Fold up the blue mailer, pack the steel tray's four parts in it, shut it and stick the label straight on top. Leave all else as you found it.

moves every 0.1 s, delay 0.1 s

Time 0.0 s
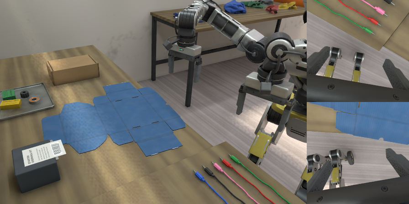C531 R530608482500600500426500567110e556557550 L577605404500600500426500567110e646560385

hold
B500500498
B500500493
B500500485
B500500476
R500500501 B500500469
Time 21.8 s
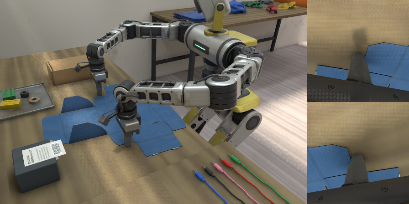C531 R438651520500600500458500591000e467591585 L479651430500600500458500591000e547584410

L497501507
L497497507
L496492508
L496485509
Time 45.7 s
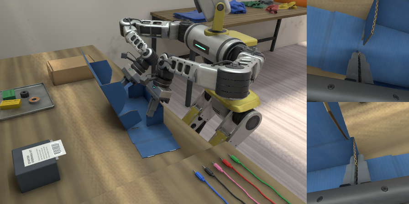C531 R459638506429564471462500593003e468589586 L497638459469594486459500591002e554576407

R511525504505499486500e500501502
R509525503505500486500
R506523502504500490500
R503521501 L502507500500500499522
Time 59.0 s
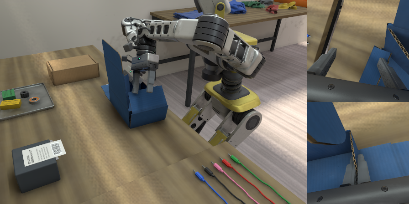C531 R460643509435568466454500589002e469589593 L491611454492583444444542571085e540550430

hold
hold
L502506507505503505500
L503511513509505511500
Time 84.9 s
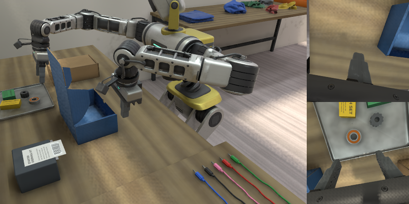C531 R375628507482598489448500586065e416579578 L479614422491598515448482584000e554568400

R490515490498498503500
R495508495
hold
hold
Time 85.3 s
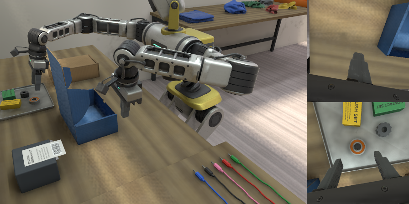C531 R372632504479597487447500585065e416581575 L479614422491598515448482584000e554568400

hold
R498508499
R496518498e499505496
R494529497e499507494
R493532496e498512491
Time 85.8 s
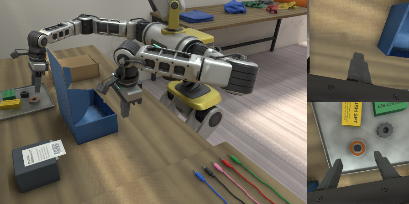C531 R371638503480597487447500585065e415583574 L479614422491598515448482584000e554569400

R494529496e499513493
R495522497
R497512499
R499505499 L500500500
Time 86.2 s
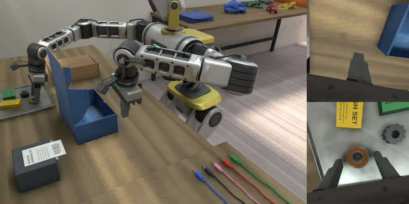C531 R368649502480597487447500585065e415588571 L479614422491598515448482584000e554568400

R500501499
hold
R500500500500500500472
hold
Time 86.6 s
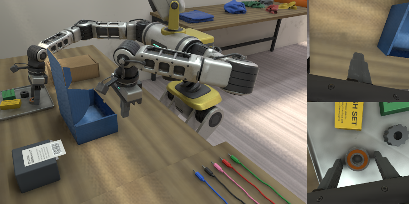C531 R368649502479597487447500585065e415588571 L479614422491598515448482584000e554568400

hold
hold
R500499500
R500491500
R500481500
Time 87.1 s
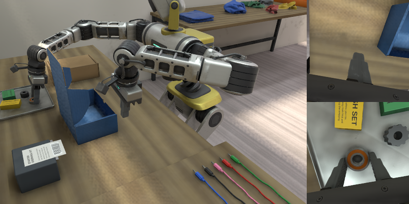C531 R368649502480597487447500585046e415587571 L479614422491598515448482584000e554568400

R500470500
R501463500
R503455501
R509452502e502477504
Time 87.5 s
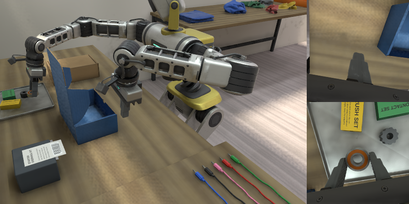C531 R369636502479597487447500585046e415582572 L479614422491598515448482584000e554568400

R524462505
R539477508
R549490511
R552496511
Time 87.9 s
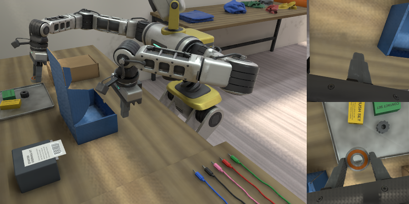C531 R380622505479597487447500585046e417576581 L479614422491598515448482584000e554568400

R553500511
R553501511e506497519
R553501510e506494516
R553501508
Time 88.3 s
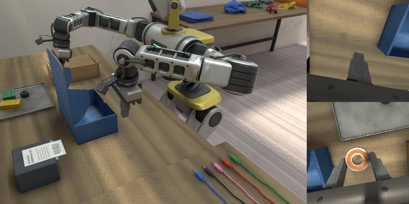C531 R403621510479597487447500585046e419575589 L479614422491598515448482584000e554568400

R552501500
R551501490
R545501475
R536502463
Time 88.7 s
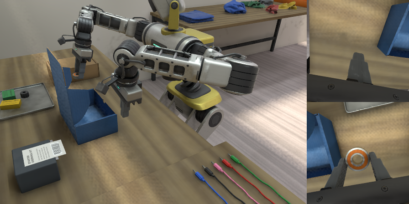C531 R424622508479597487447500585046e418573583 L479614422491598515448482584000e554568400

R529502455
R526502453e498491444
R524501452e503491444
R523501452e507495445
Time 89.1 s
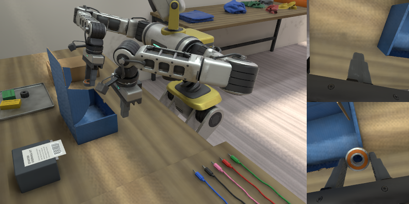C531 R437623490479597488447499585046e417569559 L479614422491598515448482584000e554568400

R518502451e510499448
R511503451e512502453
R494504453e511505463
R479505458e510506471
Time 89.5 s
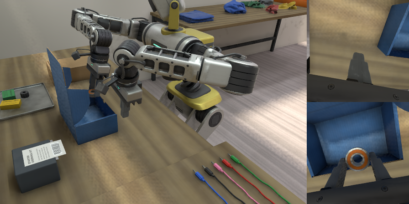C531 R444624469480597488447499585046e422570538 L479614422491598515448482584000e554568400

R475504467
R481502478
R489501489
hold
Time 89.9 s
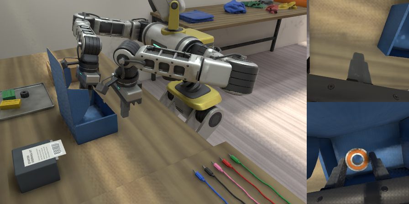C531 R435625457480597488447500585046e425572532 L479614422491598515448482584000e554568400

hold
hold
R497509499
R495521497
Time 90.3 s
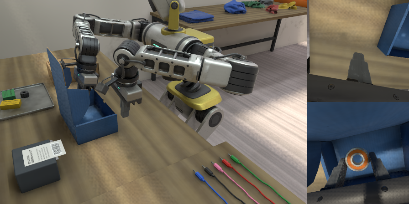C531 R435625456479597487447500585046e425573532 L479614422491598515448482584000e554568400

R492536495
R491543494
R492539495e500518496
R494529497
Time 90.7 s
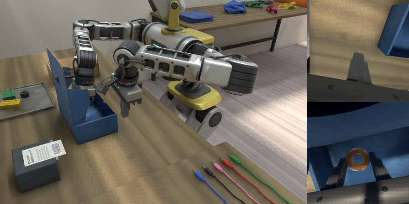C531 R431641454480597488447500585046e425581530 L479614422491598515448482584000e554568400

R496520498
R497516498500500500510
R498509499
hold
